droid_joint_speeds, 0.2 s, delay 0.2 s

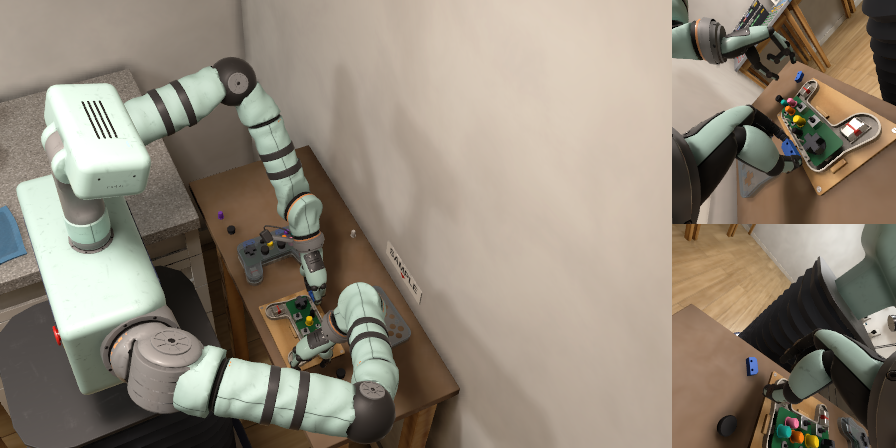R joints 71 52 -89 103 141 -90 -86, 322 -154 63, 1 4 -100, -98 22 0, 24, tips 13 14 104, 13 65 105, 5 37 62. L joints 103 30 -129 98 13 9 74, 399 2 54, -1 1 -100, 0 100 1, 13, tips 13 -22 104, 12 -57 105, 5 -37 53. Torso joints 327. Base. Camera 4 -836 1452, 29 55 -78, 90 -44 3

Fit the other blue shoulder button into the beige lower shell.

[0.05, -0.22, -0.16, 0.14, -0.24, -0.60, -0.47, 0.71, 0.000, 0.000, 0.000, 0.000, 0.000, 0.000, 0.000, 0.000, 0.000, -0.01, -0.01, 0.00, -0.02, 0.00, 0.01, 0.00, 1.00, 0.000, 0.000, 0.000, 0.000, 0.000, 0.000, 0.000, 0.000, 0.000, 0.000, 0.000, 0.000, 0.00]
